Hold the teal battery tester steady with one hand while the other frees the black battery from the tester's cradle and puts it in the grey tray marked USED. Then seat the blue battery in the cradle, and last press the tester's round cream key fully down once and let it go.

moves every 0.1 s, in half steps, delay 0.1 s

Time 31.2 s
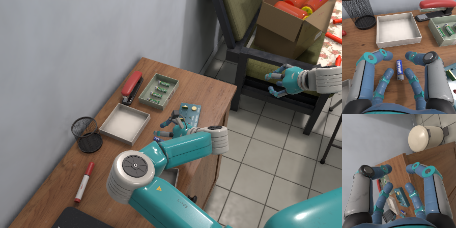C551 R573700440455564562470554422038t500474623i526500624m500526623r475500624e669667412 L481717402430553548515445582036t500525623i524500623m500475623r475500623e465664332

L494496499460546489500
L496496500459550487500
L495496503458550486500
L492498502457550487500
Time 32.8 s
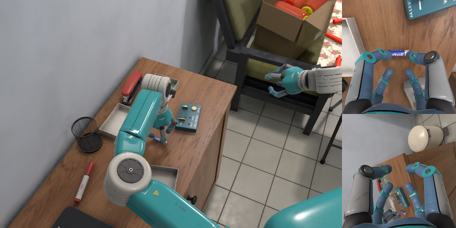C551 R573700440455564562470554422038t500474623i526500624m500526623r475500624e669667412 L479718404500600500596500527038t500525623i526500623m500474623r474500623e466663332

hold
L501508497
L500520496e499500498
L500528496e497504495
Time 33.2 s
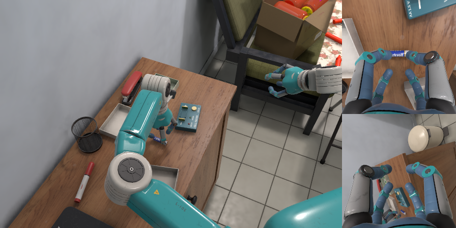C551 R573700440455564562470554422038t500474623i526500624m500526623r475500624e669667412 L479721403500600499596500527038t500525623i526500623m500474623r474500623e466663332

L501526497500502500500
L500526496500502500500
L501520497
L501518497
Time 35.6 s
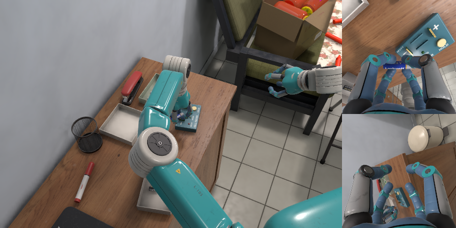C551 R573700440455564562470554422038t500474623i526500624m500526623r475500624e669667412 L495714420500600500506500600018t500515622i515500622m500484622r483500622e482658348

L541482536501416502500
L535488535503424501500
L529496529503436501500
L518512515500460500500
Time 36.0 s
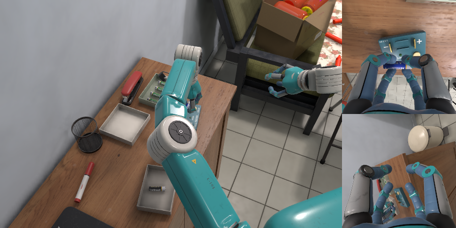C551 R573700440455564562470554422038t500474623i526500624m500526623r475500624e669667412 L503712427500600500452500588018t500515622i515500622m500484622r483500622e492658355

L508520505500482500500
L502516499
hold
L502496499
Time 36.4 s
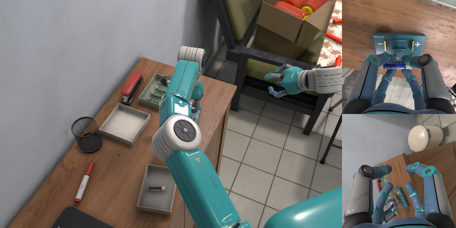C551 R573700440455564562470554422038t500474623i526500624m500526623r475500624e669667412 L504715428500600500445500583018t500515622i515500622m500484622r483500622e492660356

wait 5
L501496497
hold
hold
hold
L493502500506500499500
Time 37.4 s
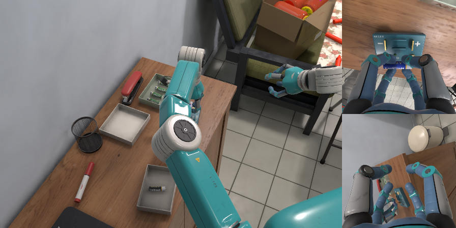C551 R573700440455564562470554422038t500474623i526500624m500526623r475500624e670667412 L504715428500600500445500584018t500515622i515500622m500484622r483500622e492660356

L485510502514500496500
L476516503520502495500
L476518503523502495500
L482518502517500497500
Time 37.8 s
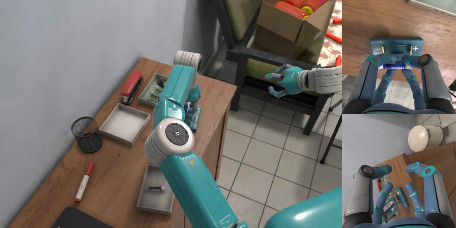C551 R573700440455564562470554422038t500474623i526500624m500526623r475500624e670667412 L501718429502599511446492584018t500515622i515500622m500484622r483500622e484660351

L492516498509500499500
L496512498
L499508494
L499504494
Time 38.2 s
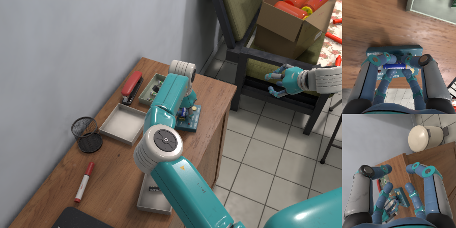C551 R573700440455564562470554422038t500474623i526500624m500526623r475500624e670667412 L499721429503599517446488583018t500515622i515500622m500484622r483500622e482661349

L499500494496500500500
L501500497487500501500
L502502499479500504500
L501502502478500506500
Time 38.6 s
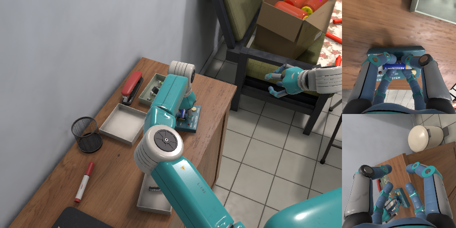C551 R573700440455564562470554422038t500474623i526500624m500526623r475500624e669667412 L498722428503599510446493584018t500515622i515500622m500484622r483500622e485663352

L501502502483500506500
hold
L502500499497500499500t500494497i492499496m500508496r507499497
Lt500498499i497500499m500503499r503500499
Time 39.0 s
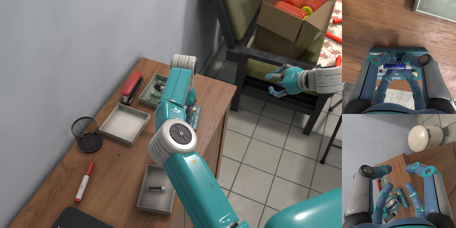C551 R573700440455564562470554422038t500474623i526500624m500526623r475500624e669667412 L498723428500600500446500584018t500515622i515500622m500484622r483500622e490665356

Lt500501500i501500500m500499500r499500500
Lt500503500i502500500m500498500r498500500
Lt500503500i503500500m500497500r497500500
hold
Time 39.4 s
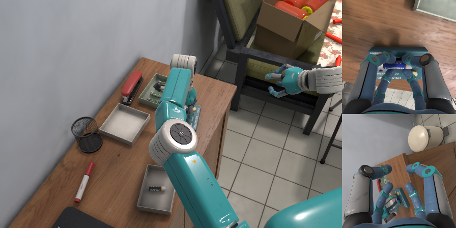C551 R573700440455564562470554422038t500474623i526500624m500526623r475500624e669667412 L499723428500600500446500584022t500517622i517500622m500482622r481500622e490665356

Lt500502501
Lt500502501i502500500
L499498498t500503501
L499486498i502500501
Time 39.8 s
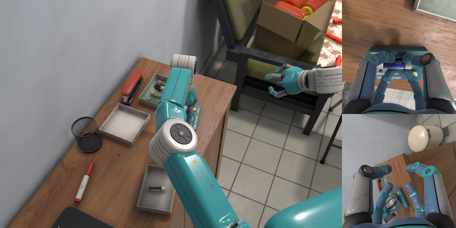C551 R573700440455564562470554422038t500474623i526500624m500526623r475500624e669667412 L499723428500600500446500584024t500517622i519500622m500480622r479500622e490665356

L502474499t500503502m500501501r501500501
L512464504t500499500i498500500m500502500r502500500
L522466510t500494498i493500497m500507497r507500497
L535478518t500496501i497500501m500503501r504500501
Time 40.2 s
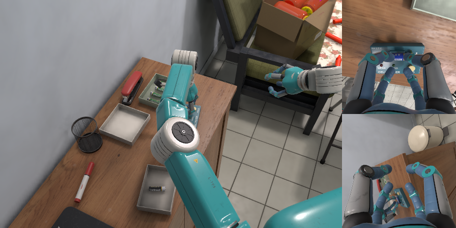C551 R573700440455564562470554422038t500474623i526500624m500526623r475500624e669667412 L501717430500600500446500584023t500518622i518500622m500482622r481500622e493663357

L542488523t500499500i498500500m500502500r502500500
L539492521t500500501i501500502m500499502r498500502
L530494514r499500500
L516496507t500496498i496500498m500504498r504500498
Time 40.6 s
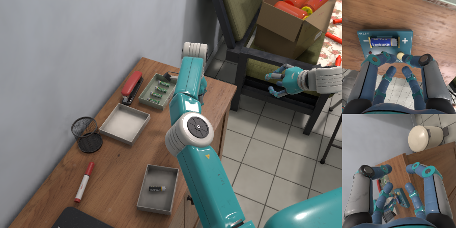C551 R573700440455564562470554422038t500474623i526500624m500526623r475500624e669667412 L508716434500600500446500584020t500516623i517500623m500483623r483500623e502664362

Lt500498500i497500500m500503500r502500500
Lt500499500i497500499m500503499r502500500
Lt500497499i494500498m500506498r505500498
Lt500497501i497500501m500503501r503500501
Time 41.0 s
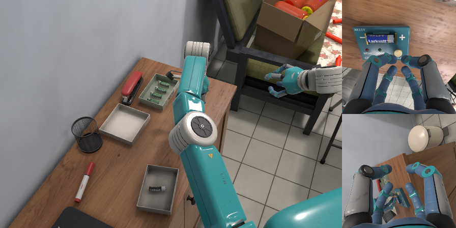C551 R573700440455564562470554422038t500474623i526500624m500526623r475500624e669667412 L509716434500600500446500584013t500514622i513500622m500487622r486500622e502665362

Lt500497501
Lt500498501i499500502m500501502r501500502
Lt500496500i496500500m500504500r504500500
Lt500495500i495500500m500505500r505500500
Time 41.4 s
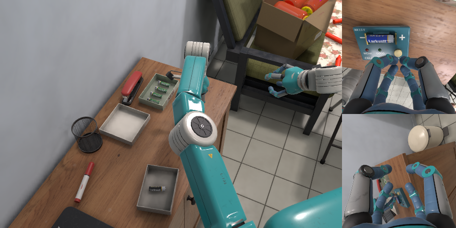C551 R573700440455564562470554422038t500474623i526500624m500526623r475500624e669667412 L509716434500600500446500584008t500511623i511500623m500489623r488500623e502665362

Lt500495500i495500500m500505500r505500500
Lt500495500i495500500m500505500r505500500
Li494500499m500505499r506500499
Lt500497499i495500498m500504498r504500498
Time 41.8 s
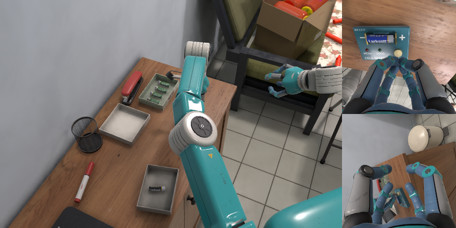C551 R573700440455564562470554422038t500474623i526500624m500526623r475500624e669667412 L509716434500600500446500584001t500507625i508500625m500493625r492500624e502665362

Lt500494497i491500496m500509496r508500496
Li491500495r508500496
Lt500494497
L501498497m500508496
L501508497
L498518497
L497524495
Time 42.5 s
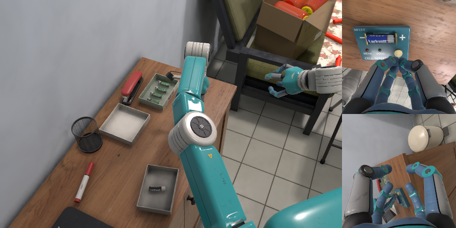C551 R573700440455564562470554422038t500474623i526500624m500526623r475500624e669667412 L509717434500600500446500584000t500506624i507500624m500494624r492500624e501665362

L499524494i492500496
L501518497t500495497
L502512499
L502510499m500507496r507500496
